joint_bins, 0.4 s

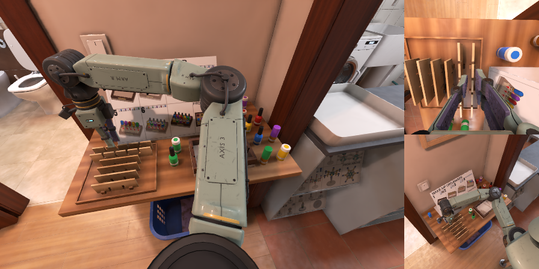R joints 12 110 -83 98 -69 94 -15, 613 318 81, 0 0 -100, 98 21 0, 16. Torso joints 543. Base. Camera 238 1 477, 72 1 -70, 1 -100 0

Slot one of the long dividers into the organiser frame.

127 127 127 128 128 127 129 34 128 128 128 128
